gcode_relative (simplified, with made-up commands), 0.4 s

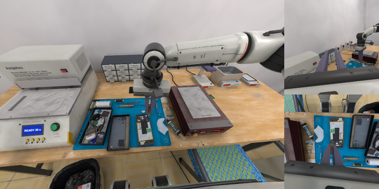R 409 -63 104, 0 0 -100, 13 99 0, 9. L 377 344 355, 73 -68 1, -68 -73 0, 24. Base. Head -5 46. Camera 151 -7 480, 69 -6 -72, -9 -100 0

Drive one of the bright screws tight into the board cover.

T1 G91 G1 X0.4 Y0.7 Z0.7 A-0.1 B-0.4 C32.9 S0.0
